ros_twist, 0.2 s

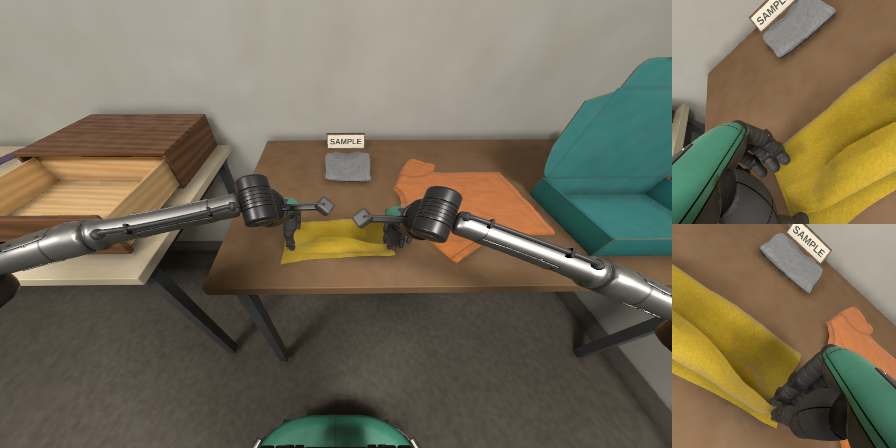R 499 -128 40, 0 0 -100, 100 -1 0, 0, tips 15 45 124, 22 52 126, 4 48 126, -12 47 122, -28 49 109. L 528 103 41, 0 0 -100, -100 1 0, 51, tips 15 -14 124, 21 -80 125, 4 -80 126, -12 -81 121, -27 -83 109. Base. Head 0 36. Camera 163 0 452, 70 0 -72, 0 -100 0

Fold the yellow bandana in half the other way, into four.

right_twist: {linear: {x: -0.008, y: -0.001, z: -0.026}, angular: {x: 0.00, y: 0.00, z: 0.00}}
right_gripper: {position: 0.000}
right_thumb: {thumb_x: 0.000, thumb_y: 0.000, thumb_z: 0.000}
right_index: {index_x: 0.000, index_y: 0.000, index_z: 0.000}
right_middle: {middle_x: 0.000, middle_y: 0.000, middle_z: 0.000}
right_ring: {ring_x: 0.000, ring_y: 0.000, ring_z: 0.000}
right_little: {little_x: 0.000, little_y: 0.000, little_z: 0.000}
left_twist: {linear: {x: 0.000, y: 0.000, z: 0.000}, angular: {x: 0.00, y: 0.00, z: 0.00}}
left_gripper: {position: 0.052}
left_thumb: {thumb_x: 0.000, thumb_y: 0.000, thumb_z: 0.000}
left_index: {index_x: 0.000, index_y: 0.000, index_z: 0.000}
left_middle: {middle_x: 0.000, middle_y: 0.000, middle_z: 0.000}
left_ring: {ring_x: 0.000, ring_y: 0.000, ring_z: 0.000}
left_little: {little_x: 0.000, little_y: 0.000, little_z: 0.000}
cmd_vel: {linear: {x: 0.000, y: 0.000}, angular: {z: 0.00}}
head: {pan: 0.00, tilt: 0.00}
